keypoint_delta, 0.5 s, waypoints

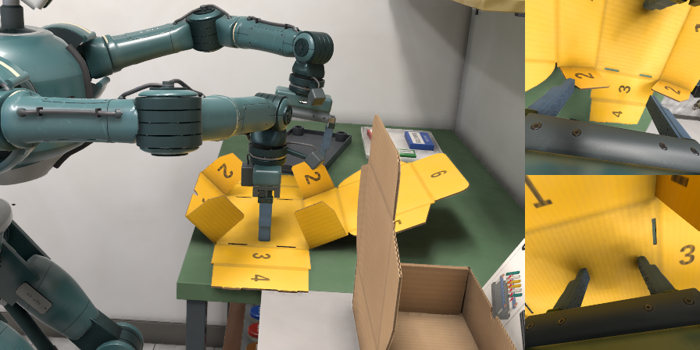R 29 478 1153, 1 100 0, -2 0 -100, 74. L 81 388 1332, -12 99 0, -99 -12 3, 110. Base. Camera 1293, 2 32 95, 100 -5 0

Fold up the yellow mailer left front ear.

R500522499498499496498500505 L458515501466471502457514502 B500500500
